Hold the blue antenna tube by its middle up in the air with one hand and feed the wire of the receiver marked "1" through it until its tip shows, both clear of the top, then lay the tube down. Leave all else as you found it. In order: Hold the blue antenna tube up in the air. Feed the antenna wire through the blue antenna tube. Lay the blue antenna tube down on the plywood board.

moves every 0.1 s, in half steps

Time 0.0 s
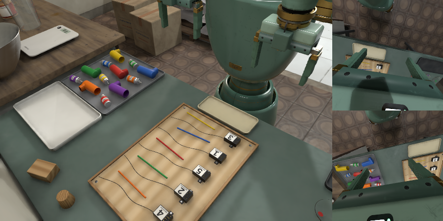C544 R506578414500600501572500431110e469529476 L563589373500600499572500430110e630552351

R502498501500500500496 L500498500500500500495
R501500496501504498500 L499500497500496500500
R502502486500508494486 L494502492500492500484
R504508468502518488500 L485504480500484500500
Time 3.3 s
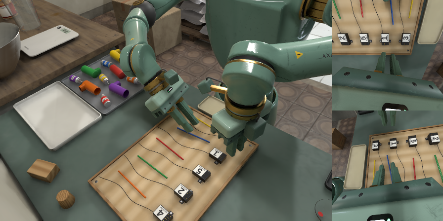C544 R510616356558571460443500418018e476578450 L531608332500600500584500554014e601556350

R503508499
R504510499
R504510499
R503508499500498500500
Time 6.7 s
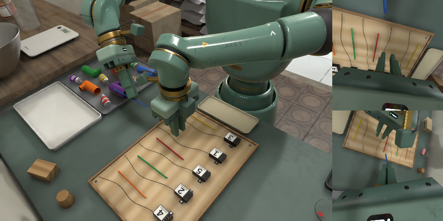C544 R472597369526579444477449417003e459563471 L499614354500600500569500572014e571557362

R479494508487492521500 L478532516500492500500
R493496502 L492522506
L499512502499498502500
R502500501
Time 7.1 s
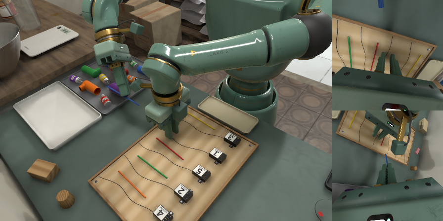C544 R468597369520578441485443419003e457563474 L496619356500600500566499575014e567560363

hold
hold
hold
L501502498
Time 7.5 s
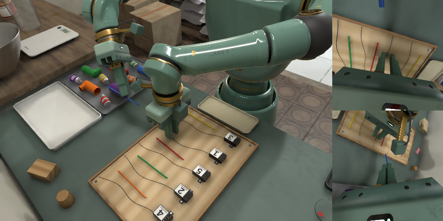C544 R468597370520578441485443419003e457563474 L496619356500600500566500575014e568560363

L502504494500498500500
L504506495
R501498503 L503506499
L502506501
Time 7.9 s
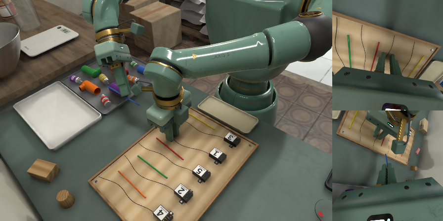C544 R469597370520578441485443419003e457563474 L496621355500600500565500576014e568560363

L500506500
L502506501
L502498501
hold
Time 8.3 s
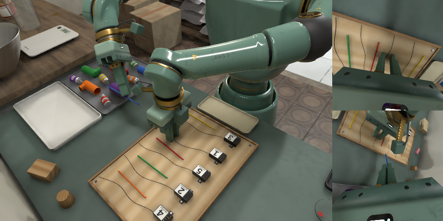C544 R468597370520578441484443419003e457563474 L496621355500600500565500576014e568561363

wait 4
L499502502
hold
hold
L500504500500500500493
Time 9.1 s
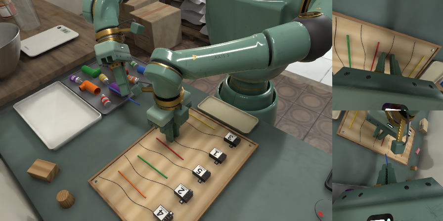C544 R469597370520578441485443419003e457563474 L496621355500600500565500576014e568561363

hold
hold
L502504501500500500497
hold
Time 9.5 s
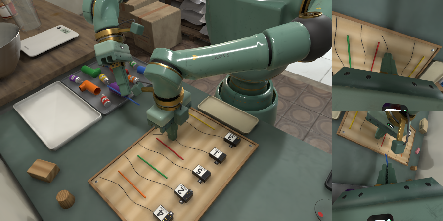C544 R468597370520578441484443419003e457563474 L496621355500600500565500576000e568561363

L501504503500500500506
hold
hold
L500502500
R505502497 L502500501501500503500
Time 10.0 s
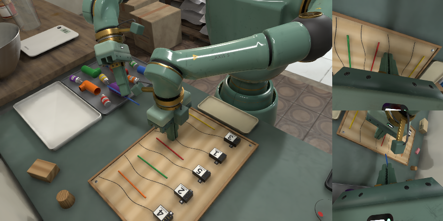C544 R469597370520578441485443419003e457563474 L496621355500600500565500576002e568561363

R512504495 L502494501504500508500
R517508493 L502484501506502515500
R521510492 L503472499510502520500
R524510491 L504466499513502525500
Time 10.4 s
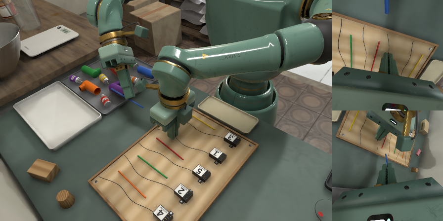C544 R472599368520578441485443419003e458564473 L496618355490599505566503575002e574560359

R524510491500498500500 L506464496513502530500
R519508494 L508466496513504530500
R514506496 L508470496513504525500
L506478496509502518500
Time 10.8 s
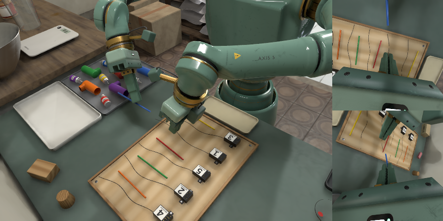C544 R476601367521578441485443419003e459565471 L497612354471595515566509574002e586561353

R504500499 L505486497505500510500
hold
hold
hold
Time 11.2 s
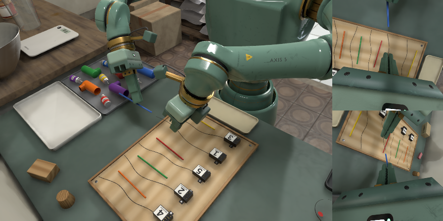C544 R476601366521578441485443419003e459565471 L498610353467593517566510574002e588562352

R505502497
R508504494
R511506491
R511506493
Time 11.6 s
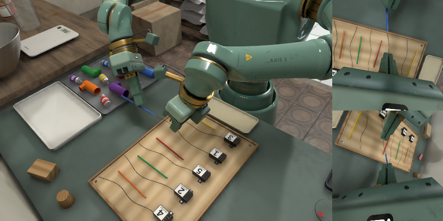C544 R478602365521578441485443419003e460565469 L498610353467593517566510574002e588562352

R506504496
hold
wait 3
R502498501
R504498501
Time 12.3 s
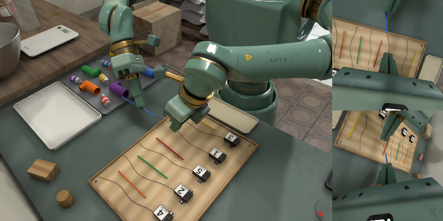C544 R478602364521578441485443419003e460566468 L498610353467593517566510574002e588562352

R506500500
R506500500
R509502499
R511502499
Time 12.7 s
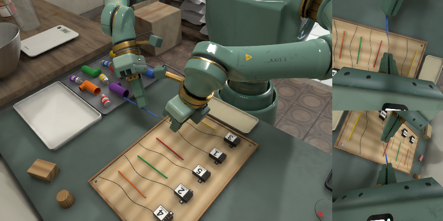C544 R480603364521578441485443419003e460566468 L498610353467593517566510574002e588562352

R516504497 L499498502502498501500
R519506494 L499498502502496501500
R522508490 L501498503504494501500
R524508491 L501498503504494501500
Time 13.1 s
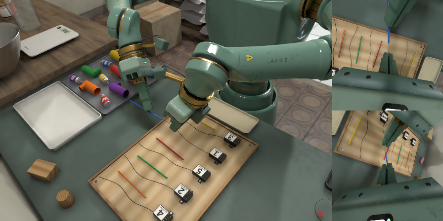C544 R483604362521578441485443419003e461566466 L498610353466592518563509577002e589562352

R522506490 L499498502502494501500
R519506494 L499498502502494501500
R509502497
R504500499
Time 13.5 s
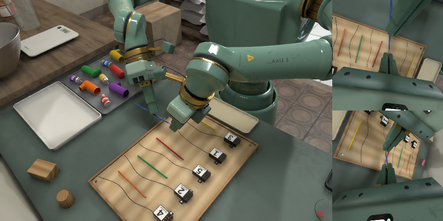C544 R486606361521578441485443419003e463567464 L498610353465592518561508579002e589562352

hold
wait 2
L502500501500500500513
hold
hold
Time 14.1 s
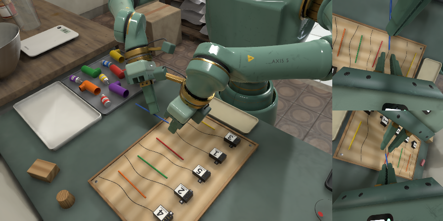C544 R486606361521578441485443419003e463567464 L498610353465592518561508579015e589562352

hold
L505500497500500500519
L511506491503498499500
L518512483506496496500
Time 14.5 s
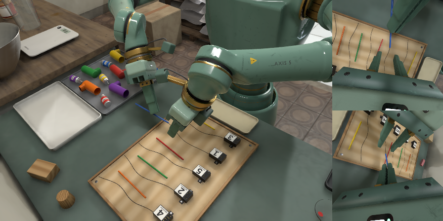C544 R486606361521578441485443419003e463567464 L499611352465592519560507580034e590563351

L525516476506496494500
L527516475506496494500
L524512478506496494500
L516508484
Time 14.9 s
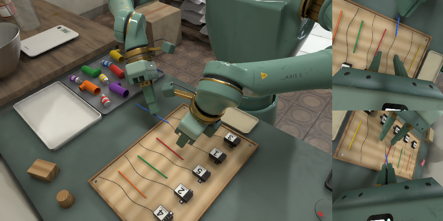C544 R487606361521578441485443419003e463567464 L504614347469592522558500581034e592564351

hold
hold
hold
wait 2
L498506506504498506485
